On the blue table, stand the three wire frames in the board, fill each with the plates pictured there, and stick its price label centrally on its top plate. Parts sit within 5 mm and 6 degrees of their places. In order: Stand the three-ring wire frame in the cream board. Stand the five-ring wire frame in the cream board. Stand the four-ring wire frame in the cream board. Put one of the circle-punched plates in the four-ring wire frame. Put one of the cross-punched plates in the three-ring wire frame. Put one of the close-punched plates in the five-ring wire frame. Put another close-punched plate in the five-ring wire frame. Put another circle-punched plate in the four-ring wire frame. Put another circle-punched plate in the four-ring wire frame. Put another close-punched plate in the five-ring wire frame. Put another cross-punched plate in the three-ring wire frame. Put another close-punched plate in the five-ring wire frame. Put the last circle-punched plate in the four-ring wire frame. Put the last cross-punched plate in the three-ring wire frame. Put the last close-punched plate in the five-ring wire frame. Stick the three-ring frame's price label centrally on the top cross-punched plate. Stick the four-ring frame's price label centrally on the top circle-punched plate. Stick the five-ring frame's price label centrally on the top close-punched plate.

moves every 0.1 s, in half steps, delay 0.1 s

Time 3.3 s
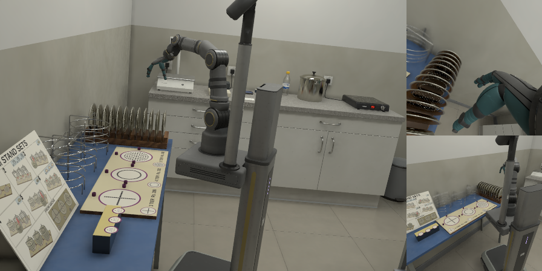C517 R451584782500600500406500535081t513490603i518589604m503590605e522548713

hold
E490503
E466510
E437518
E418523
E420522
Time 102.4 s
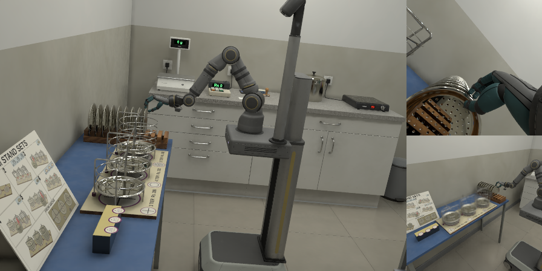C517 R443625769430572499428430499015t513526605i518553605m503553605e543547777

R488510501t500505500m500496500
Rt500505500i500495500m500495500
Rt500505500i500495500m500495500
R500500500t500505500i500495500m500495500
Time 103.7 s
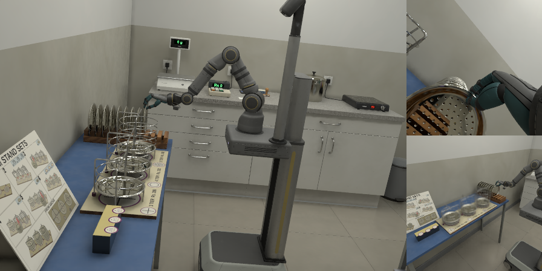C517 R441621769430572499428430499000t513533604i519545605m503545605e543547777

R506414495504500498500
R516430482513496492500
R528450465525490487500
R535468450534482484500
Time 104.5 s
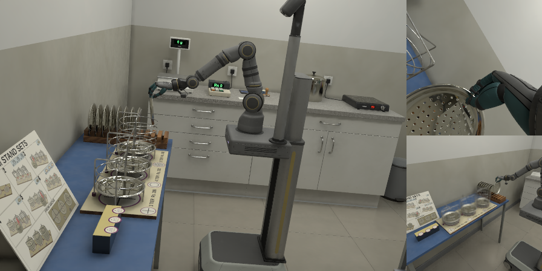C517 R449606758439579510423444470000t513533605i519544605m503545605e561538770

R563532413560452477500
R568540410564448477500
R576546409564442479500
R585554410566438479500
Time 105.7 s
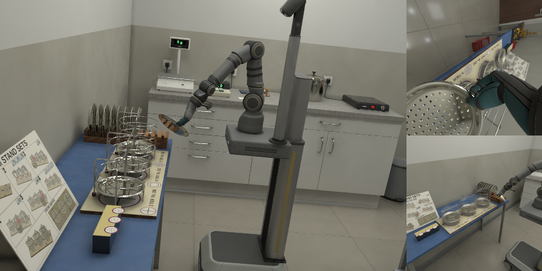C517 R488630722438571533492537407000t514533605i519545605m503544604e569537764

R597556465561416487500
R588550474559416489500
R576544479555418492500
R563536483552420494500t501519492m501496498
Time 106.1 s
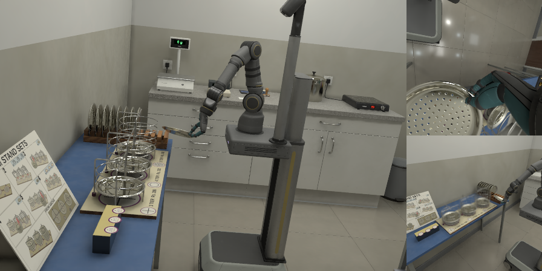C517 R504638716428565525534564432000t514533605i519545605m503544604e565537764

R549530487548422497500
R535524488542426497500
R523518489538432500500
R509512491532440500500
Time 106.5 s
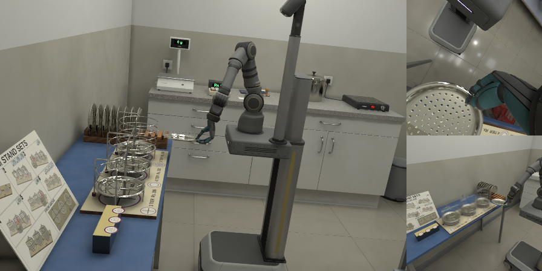C517 R511643713422562509557577471000t513533605i519545605m503545605e559539763

R499508490528450503500
R487504493520462502500
R481502494514474502500
R482500498
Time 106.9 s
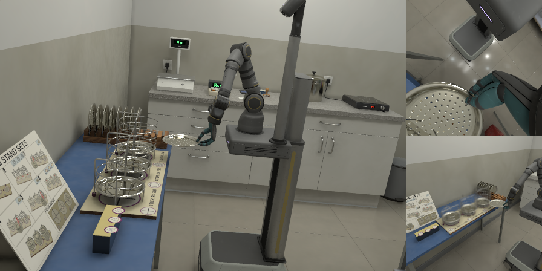C517 R511645711421561497561579500000t513533605i519545605m503545605e553541763

hold
R494498501500498502500
hold
hold
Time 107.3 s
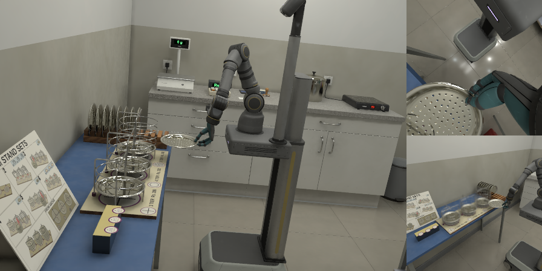C517 R509645711420560495560580504000t513533605i519545605m503545605e551542762

R500498502
R500498502498498500500
R500498504494492499500
R488498503492488499500
R464498504
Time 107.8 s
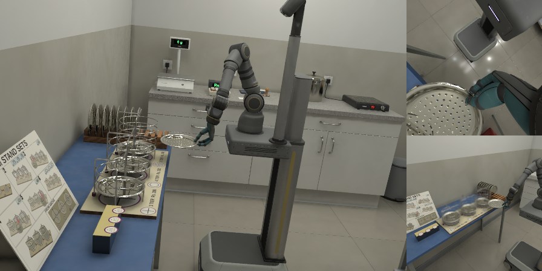C517 R509645711421560492560580504000t513533605i519545605m503545605e552542763

R432498502496494500500
R395498500
R369498498
R355500500
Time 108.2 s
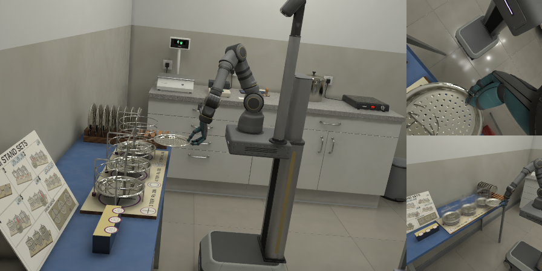C517 R498645710421560488560580504000t513533605i519545605m503545605e548544765

R353500502
R362500503
R378500503
R400500501
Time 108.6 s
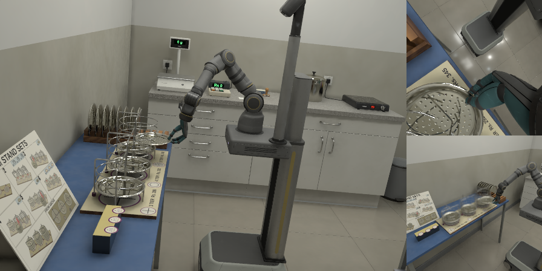C517 R476645710421561488561579504000t513533605i519545605m503545605e535553767

R424504500
R446508500
R462514500
R476518501
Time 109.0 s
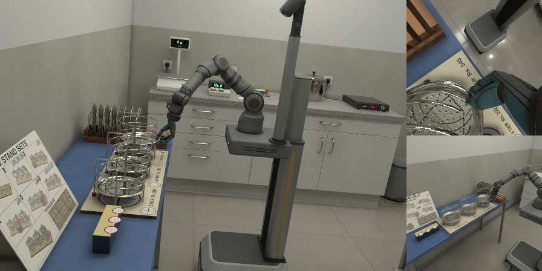C517 R463646710421560488560580504000t513533605i519545605m503545605e528560766

R486518502t500511496i499494498m500498499
R494512501t500501500i500499500m500499500
Rt500499500i500501500m500501500
Rt500499500i500501500m500502500
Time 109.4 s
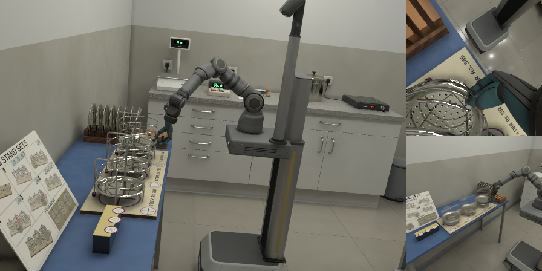C517 R461649710421560488560580504001t513532605i519546605m503545605e526563766

Rt500499500i500502500m500503500
Rt500498500i500502500m500503500
Rt500494499i500506499m500505500
R500500502m500505500
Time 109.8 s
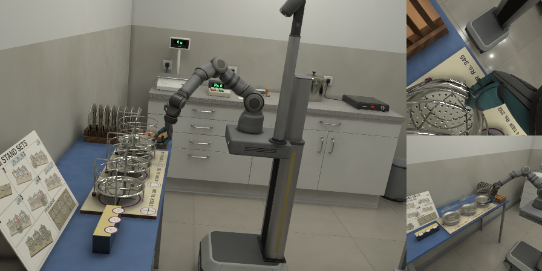C517 R461649710421560488560580504006t513530605i519548605m503549605e526563766

Ri499504500
R502498502
R512492501
R528484501
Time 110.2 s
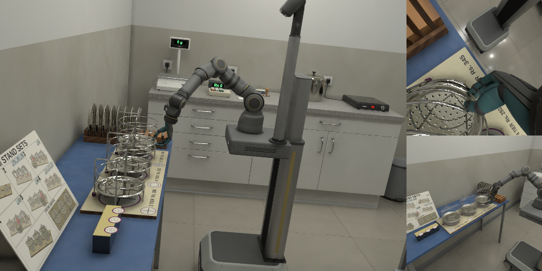C517 R461649710421560488560580504015t513525604i518553605m503553605e526563766

R553474502
R569468504498502500500
R568468511496512502500
R552474518492524505500
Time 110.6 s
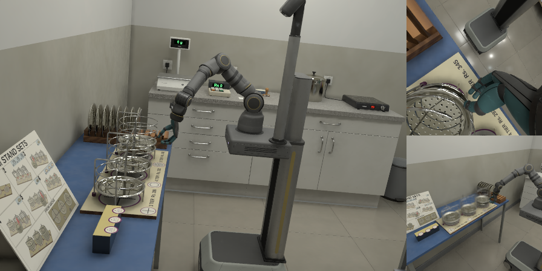C517 R469645710421559488559580504015t513525604i518553605m503553605e530558766

R533480527487538508500
R516482536481548510500
R503482544475558511500
R491484549469564511500
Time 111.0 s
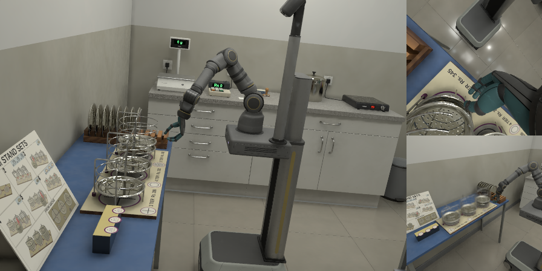C517 R474641715417555500555583486015t513525604i518553605m503553605e537550767

R482484554463570510500
R476484557459574509500
R469482562453576509500
R465482562449578510500
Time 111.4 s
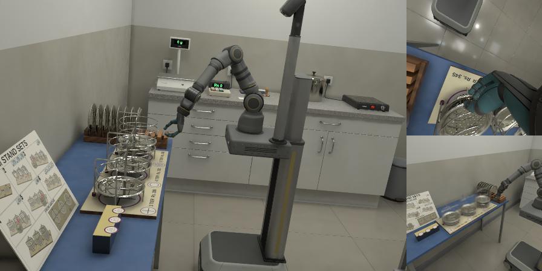C517 R472639724418553522538579451015t513525604i518553605m503553605e544546767

R461480565443578510500
R459478565439578509500
R457476565433578509500
R455474565431576510500
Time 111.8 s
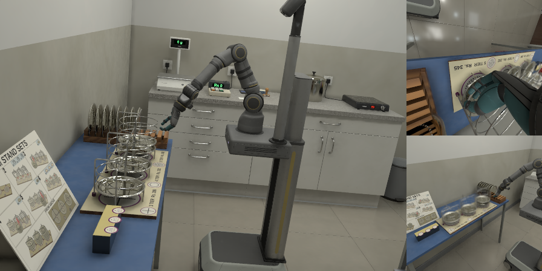C517 R466636734428559538505558419015t513525604i518553605m503553605e548543768

R451470566427574510500
R449468564425572512500
R449466562423570515500
R448466560426566518500
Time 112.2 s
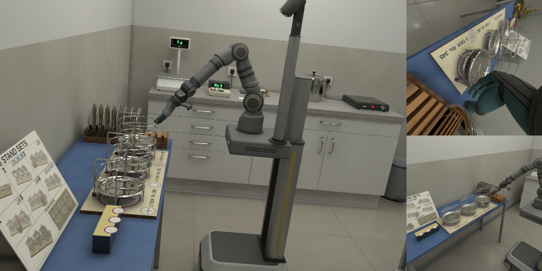C517 R459632744441571539466521408015t513525604i518553605m503553605e551542770

R450466560426564520500
R450466560426560522500
R452468558428558522500
R454468555430554524500
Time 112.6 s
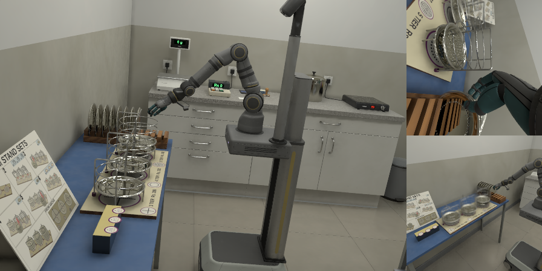C517 R451627753445579527436480426015t513525604i518553605m503553605e551542771

R458470553432550526500
R461474551436546525500
R465478548440540525500
R469482544444536524500
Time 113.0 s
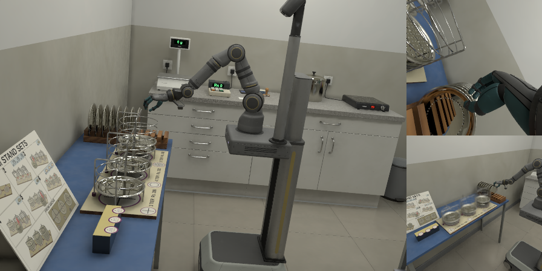C517 R444622761440579513424449460015t513525604i518553605m503553605e548543774

R472488539450532522500
R478496535456528519500
R481506528465520514500
R484512522475514509500
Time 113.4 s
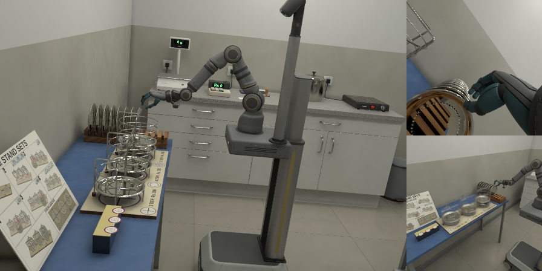C517 R439620767433574502426433490015t513525604i518553605m503553605e545546776

hold
hold
R498502502498502500500
hold
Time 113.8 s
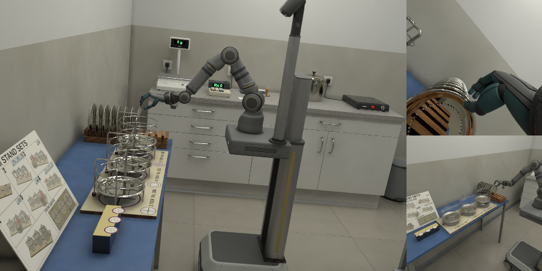C517 R438621769431572499428431499015t513525604i518553605m503553605e542548778

hold
R498502500
R488512499
R478524500
R472530501
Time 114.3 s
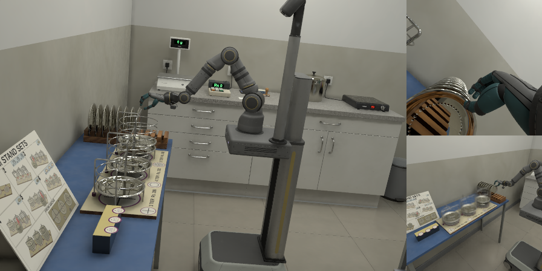C517 R437622769431572499428431499015t513525604i518553605m503553605e541549778

R472528501t499502500i500498500m500498500
R480520500t499504500i500496500m500496500
Ri500496500m500496500
Rt500504500i500495500m500496500
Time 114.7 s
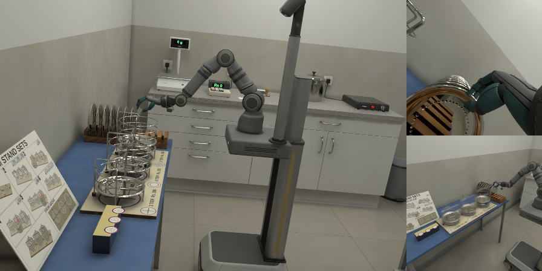C517 R433626769431572499428431499012t513527604i518551605m503551605e536553779

Rt500503500i500495500m500496500
Rt500503500i500495500m500496500
Rt500503500i500495500m500495500
Rt500504500i500499500m500495500
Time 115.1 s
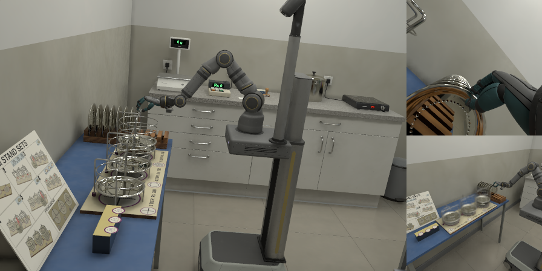C517 R433627769431572499428431499003t513531604i518546606m503546605e536553779

Rt501503499i499496498m500500499
Rt501510496i499492496m500498498
Rt502516493i499488495m501496497
R498494500t502516493
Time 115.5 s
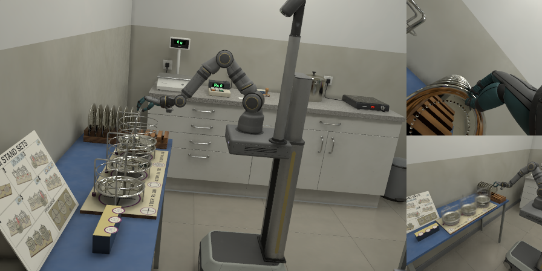C517 R433627769431572499428431499000t513532604i518544605m503545605e536553779

R500482502m500495498
R500462502
R500438502
R500418500
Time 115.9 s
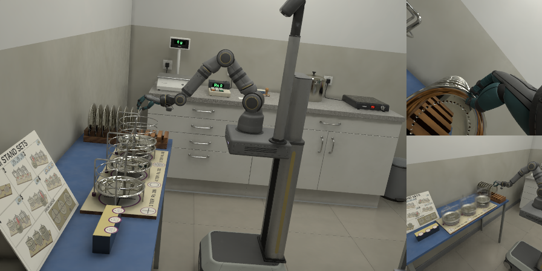C517 R432624769431572499428431499000t513532604i518543605m503544605e537552778

R500408500
R507414491504498498500
R519428476513494494500
R537448456525490489500
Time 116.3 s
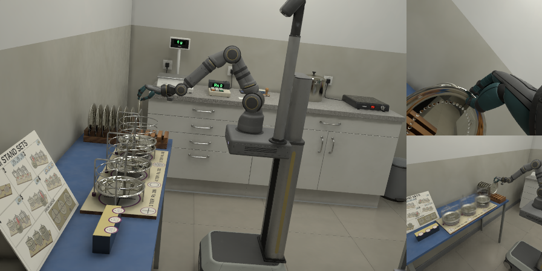C517 R433610768431572500428431498000t513532604i518543605m503544605e544546776

R551468438534484484500
R564484422540478479500
R575500411544470475500
R584512402545464473500
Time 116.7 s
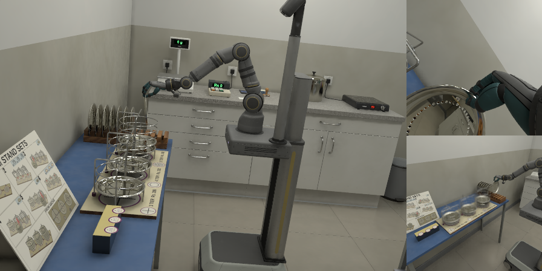C517 R441605758437577508423439480000t513532604i518543605m503544605e554541771

R593524393547458473500
R602534386547450473500
R609542377547444471500
R617548372549438470500
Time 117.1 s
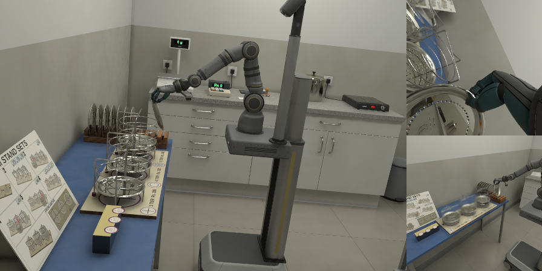C517 R457610741446583515424460448000t513532604i518543605m503544605e563538767

R622554364549432470500
R625556361549424472500
R629558359549418474500
R629558359552414478500
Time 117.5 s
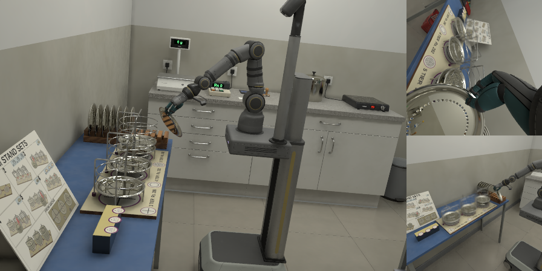C517 R476618720453586520447490416000t513532604i518543605m503544605e569537764

R631556359550410480500
R628554363551408484500e451512475
R624550368551406488500
R619546376550404494500
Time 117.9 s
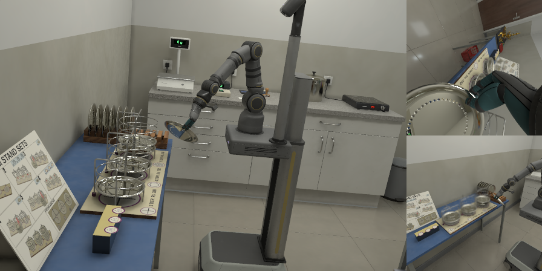C517 R497627698451585521493520402000t513532604i518544605m503544605e566537761

R614542383550404498500
R607540392549406505500
R598540401547410509500
R589538410547414511500t500516494
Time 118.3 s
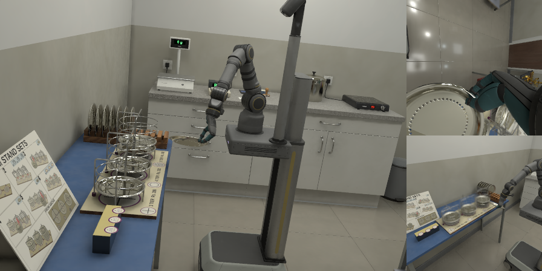C517 R515634679441579516541546422000t513532604i518544605m503544605e556542754

R579536417546418515500
R568534426544422517500
R559532433542428519500
R550528444539436522500
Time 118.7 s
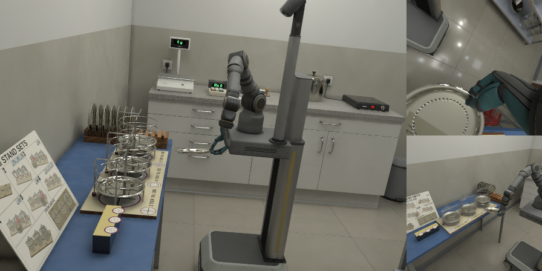C517 R528640665430571506564566461000t513531604i518543605m503544605e549550740

R543524451537444522500
R532518462530456519500
R523514471524466515500
R514508482515478510500
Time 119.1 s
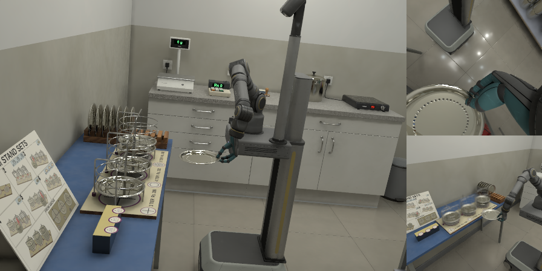C517 R534644657422563497563578496000t513531604i518543605m503544605e550558728

hold
R502500498
hold
hold
